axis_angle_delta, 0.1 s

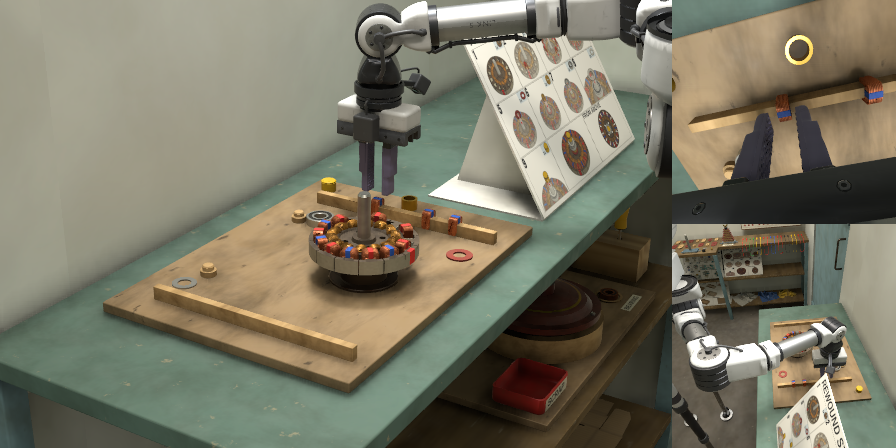R 726 -182 66, 0 0 -100, -100 0 0, 22. Base. Camera -21 1125 656, 49 -78 -40, -85 -53 0

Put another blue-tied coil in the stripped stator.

position: 0.0 0.0 -0.2
